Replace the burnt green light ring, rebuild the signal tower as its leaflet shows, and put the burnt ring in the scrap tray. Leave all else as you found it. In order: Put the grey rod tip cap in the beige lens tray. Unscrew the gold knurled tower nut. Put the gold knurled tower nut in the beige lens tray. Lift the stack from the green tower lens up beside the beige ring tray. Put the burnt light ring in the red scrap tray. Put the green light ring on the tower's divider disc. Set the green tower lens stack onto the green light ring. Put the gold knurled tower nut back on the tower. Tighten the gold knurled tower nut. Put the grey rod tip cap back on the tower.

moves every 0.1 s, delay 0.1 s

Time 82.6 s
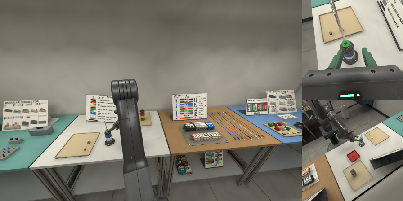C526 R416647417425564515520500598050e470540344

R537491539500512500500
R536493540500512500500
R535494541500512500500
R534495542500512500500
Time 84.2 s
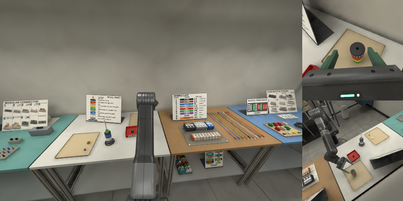C526 R474646487451565558577501564078e490563370

hold
hold
hold
hold
hold
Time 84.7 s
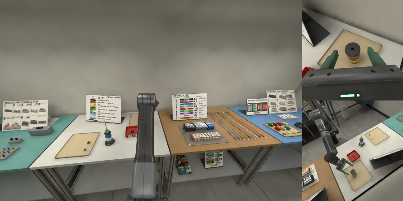C526 R475647489452564560578500562078e491565371

hold
R498499499
hold
hold
hold
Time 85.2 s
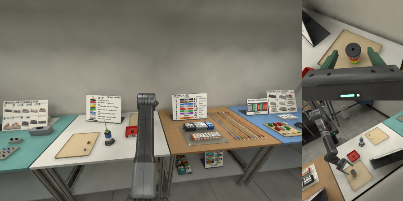C526 R475647489452564560578500562078e490565371

R495498505
R491498510
R490505511
R493514508
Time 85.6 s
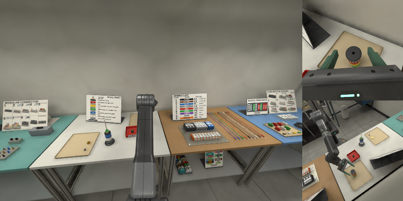C526 R472647492452564560578500562078e489567372

R496527503
R499535500
R500541499
R500542499
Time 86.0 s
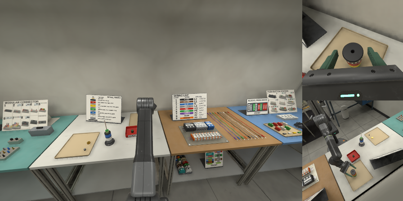C526 R471658494452564560578500562078e488574377

R500539499
R500534499
R500525498
R501515498
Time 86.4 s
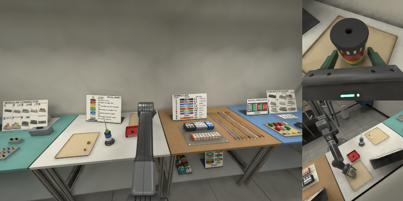C526 R471677494452564560578500562078e489584381

R500506499
hold
hold
R500498499500500500460
R500499499500500500460
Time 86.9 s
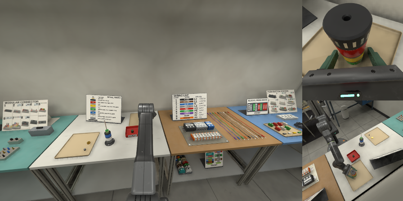C526 R471680494452564560578500562078e489586382

R500499499500500500460
R500499499500500500460
R500499499500500500460
R500499499500500500490
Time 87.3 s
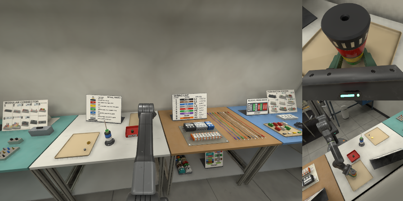C526 R471680494452564560578500562048e489586382

R500499499500500500490
R500499499500500500490
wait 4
R500492499
R499484499
R497475496500498500500
R493470491500496500500
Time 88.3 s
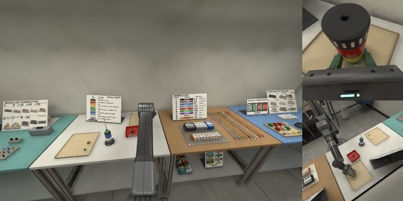C526 R471677494452564560578500562048e489584382

R487466483500493500500
R481464476500492500500
R477465472500491500500
R475466470500491500500
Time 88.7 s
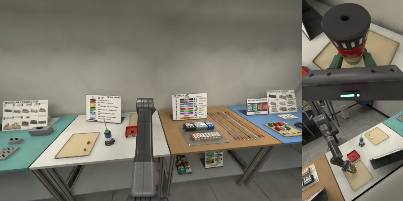C526 R466663487447564556573500569048e487573376

R474468469500491500500
R474469468500491500500
R473471467500490500500
R473471466499491500500
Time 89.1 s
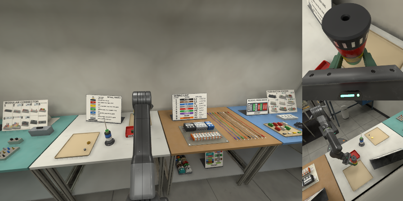C526 R455649474441564548563500578048e484559367

R473472466499491500500
R473473466500491501500
R473474466500491501500
R472474465500490500500
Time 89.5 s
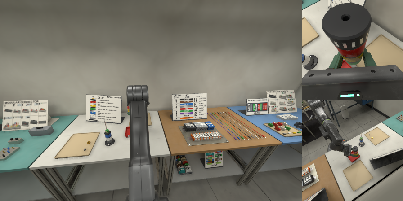C526 R443637460434564540552500585048e481549357

R472474465500490500500
R472475465500491500500
R472476465500491500500
R472477464499491500500
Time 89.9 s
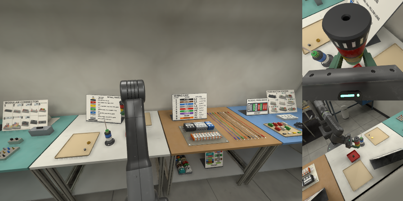C526 R432628447430564532541500591048e477540346

R472478464499491500500
R471480463500491500500
R471481463500491501500
R471483463500491501500
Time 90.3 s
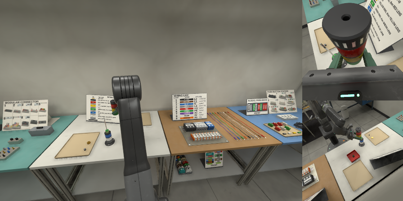C526 R417617429426565520527500596048e474534336

R474488466500492500500
R477493470500493500500
R484498478500495500500
R491500486500497501500
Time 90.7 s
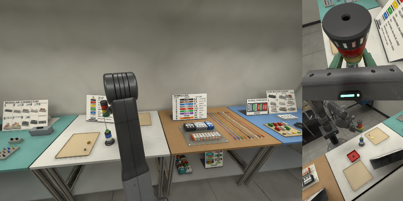C526 R406613415424564511515500599048e471530328

R496500493
hold
hold
hold
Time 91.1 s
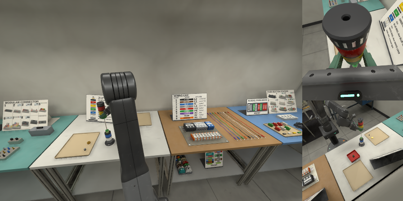C526 R403613411424564509512500599048e470529327

hold
hold
R502499500
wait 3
R500503498
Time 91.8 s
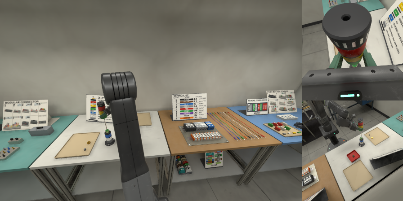C526 R403613412424564509512500599048e470529327

R500508498
R500513499
R501516499500499500500
R501520499
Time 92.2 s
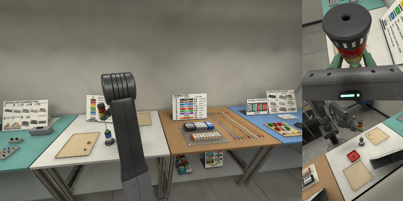C526 R403618412424564509512500599048e470530328

R501522499
R501523499
R501523499
R501523499
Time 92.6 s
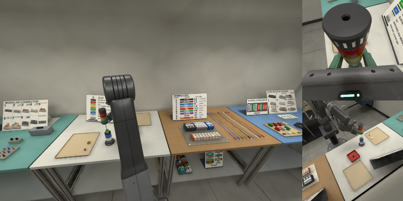C526 R403628412424564509511500599048e468533333

R501522499
R501523498
R501523499
R501523499
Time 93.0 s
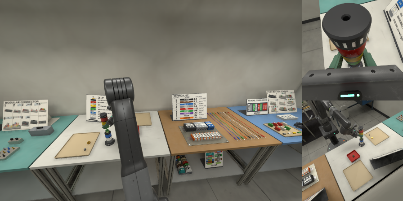C526 R403639411424564509511500599048e466537338

R501522499
R501522499
R501520499
R501514499
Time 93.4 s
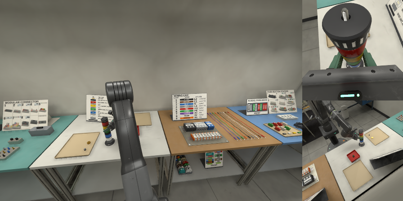C526 R403649411424564509511500599048e464541344

R501507499
R501502499
hold
hold
R500500499500500500526
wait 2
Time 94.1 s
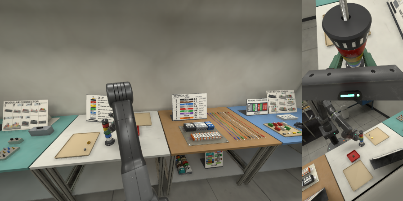C526 R403652412424564509511500599048e464543347

hold
hold
hold
R505497498
